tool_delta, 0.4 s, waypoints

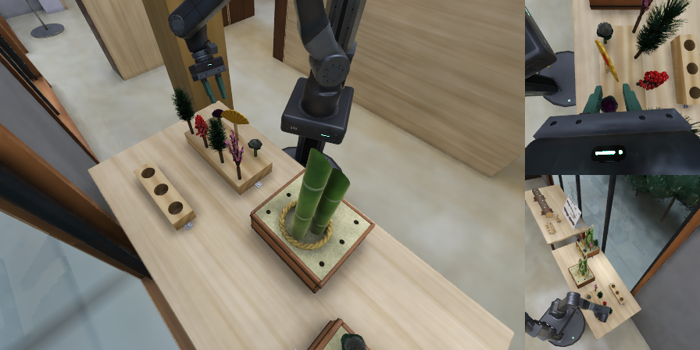R -155 519 700, 28 86 -43, -72 -10 -68, 37. Camera 736, 0 82 58, 100 0 0

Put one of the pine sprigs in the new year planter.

R433509491472515541500
